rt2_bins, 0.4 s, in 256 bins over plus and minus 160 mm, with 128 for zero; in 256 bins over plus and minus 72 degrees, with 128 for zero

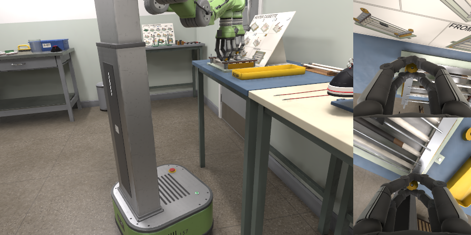R 404 -29 889, 0 0 -100, 16 -99 0, 0, tips 19 0 145, 18 6 146, -18 1 145, -18 -6 147. L 631 133 889, 0 0 -100, -21 -98 0, 0, tips 19 4 145, 18 -2 145, -18 -4 146, -18 3 145. Base. Camera -435 -1000 1055, 46 82 -35, 86 -51 -6

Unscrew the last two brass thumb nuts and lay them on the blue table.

0 128 128 129 128 127 186 255 128 119 131 128 138 133 128 139 133 128 118 133 128 128 129 128 127 186 255 129 136 131 128 118 133 128 118 132 128 138 132 128 128 128
